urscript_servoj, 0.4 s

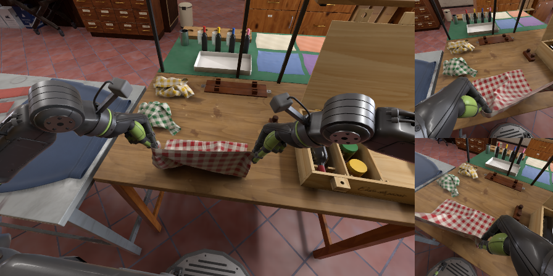R joints 83 52 -81 130 74 -69 84, 375 -74 138, -30 39 -87, 96 12 -27, 0, tips 13 44 125, 17 52 126, 7 45 63, -10 43 56, -22 42 51. L joints 33 61 -19 139 73 -88 79, 355 178 157, -17 -51 -84, -96 -12 26, 0, tips 10 -59 117, 22 -26 113, 6 -48 63, -10 -43 56, -22 -42 51. Torso joints 366. Base. Head 8 50. Camera 98 11 530, 64 9 -77, 14 -99 0
servoj([1.4494, 0.9121, -1.4070, 2.2710, 1.2891, -1.1973, 1.4645]) # right
rq_move(255) # right
set_thumb([0.013, 0.044, 0.125]) # right
set_index([0.017, 0.052, 0.126]) # right
set_middle([0.007, 0.045, 0.063]) # right
set_ring([-0.010, 0.043, 0.056]) # right
set_little([-0.022, 0.042, 0.051]) # right
servoj([0.5759, 1.0616, -0.3327, 2.4332, 1.2730, -1.5346, 1.3770]) # left
rq_move(255) # left
set_thumb([0.010, -0.059, 0.117]) # left
set_index([0.022, -0.026, 0.113]) # left
set_middle([0.006, -0.048, 0.063]) # left
set_ring([-0.010, -0.043, 0.056]) # left
set_little([-0.022, -0.042, 0.051]) # left
set_torso([0.366])
set_base([0.000, 0.000, 0.0000])
set_head([0.1410, 0.8732])

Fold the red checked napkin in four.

servoj([1.4459, 0.9076, -1.4038, 2.2607, 1.2925, -1.1846, 1.4477]) # right
set_thumb([0.020, 0.081, 0.106]) # right
set_index([0.024, 0.015, 0.104]) # right
set_middle([0.007, 0.044, 0.063]) # right
set_ring([-0.010, 0.044, 0.056]) # right
servoj([0.5762, 1.0716, -0.3210, 2.4403, 1.2839, -1.5384, 1.3886]) # left
set_thumb([0.018, -0.075, 0.109]) # left
set_index([0.023, -0.019, 0.108]) # left
set_middle([0.006, -0.045, 0.063]) # left
set_base([0.000, 0.000, -0.0001])
set_head([0.1421, 0.8731])
